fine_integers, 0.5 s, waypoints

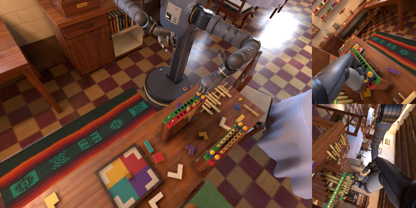R 427 262 1123, 31 84 -44, -93 35 2, 14, tips 15 27 124, 15 67 125, 6 43 74, -10 40 66, -21 39 60. L 455 534 1044, 0 -2 -100, -95 32 -1, 0, tips 21 -44 81, 17 -48 125, 6 -43 74, -10 -40 66, -22 -39 60. Base. Camera 1035 707 1730, -42 -34 -84, -72 69 8
42734,26198,112280,-11920,17535,7685,1374,1460,2651,12386,1512,6722,12518,622,4328,7398,-974,4023,6612,-2140,3920,5969,45532,53416,104428,18237,-25503,269,0,2149,-4418,8106,1708,-4843,12473,613,-4329,7438,-1003,-4020,6612,-2241,-3877,5956,0,0,0

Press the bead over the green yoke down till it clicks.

42735,26190,112280,-11919,17536,7685,1385,1470,2631,12389,1499,6684,12510,614,4351,7416,-985,4004,6591,-2107,3851,5896,45619,53417,101420,18297,-25554,66,0,2111,-4378,8066,1718,-4683,12450,660,-4308,7398,-1005,-4019,6599,-2175,-3910,5926,5,0,-4
